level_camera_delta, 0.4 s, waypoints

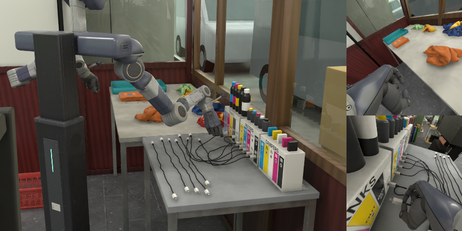R 239 651 1893, 35 92 14, 7 13 -99, 0, tips 17 37 106, 20 52 108, 7 46 62, -10 43 56, -22 42 51. L -422 498 2177, 26 97 -1, -7 0 -100, 7, tips 18 -31 106, 18 -63 108, 7 -44 74, -10 -40 66, -21 -40 59. Base. Camera 692, 0 28 96, 100 0 0

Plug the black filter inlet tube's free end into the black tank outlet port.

R514502502499500509500t502513493i501488492m500500500r500501499l500500500 L500500500500500500499t500501500i500500501m500500499r500500500l500500500
